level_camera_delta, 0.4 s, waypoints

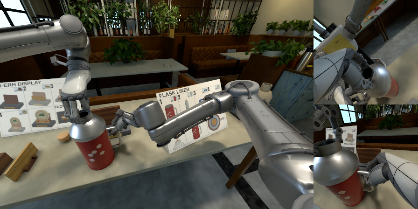R -189 378 357, -62 76 -19, -30 0 95, 0, tips 19 50 132, 25 58 135, 6 47 132, -11 46 60. L -262 257 326, 1 100 1, -16 -1 99, 48, tips 13 -18 134, 25 -82 135, 7 -82 135, -12 -47 60. Base. Camera 521, 0 55 84, 100 0 0

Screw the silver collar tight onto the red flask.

R500499501500500500501t503524487i497485494m499492495r500499500 L499499500500500500502t500501500i500499500m500499500r500501500 B500500500
